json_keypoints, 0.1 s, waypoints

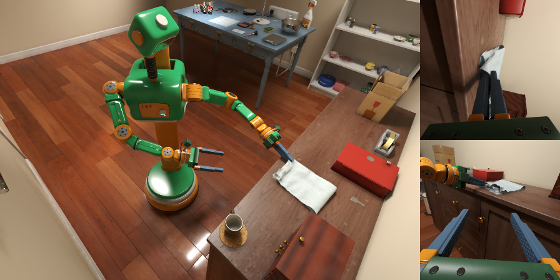R 349 302 829, 9 99 -11, 100 -9 0, 80. L 336 615 825, 78 57 -25, 8 30 95, 2. Camera 908 200 1554, -69 6 -72, 4 100 5
{"right": {"points": [337.6, 183.0, 842.6, 299.1, 306.5, 829.6, 398.6, 297.0, 829.3]}, "left": {"points": [242.2, 546.5, 855.0, 336.8, 618.5, 835.3, 335.0, 611.9, 814.5]}}

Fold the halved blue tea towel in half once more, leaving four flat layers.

{"right": {"points": [337.3, 183.2, 841.7, 299.1, 306.8, 829.6, 398.6, 297.1, 828.8]}, "left": {"points": [238.3, 553.4, 856.3, 334.5, 622.9, 835.6, 334.3, 614.7, 817.4]}}
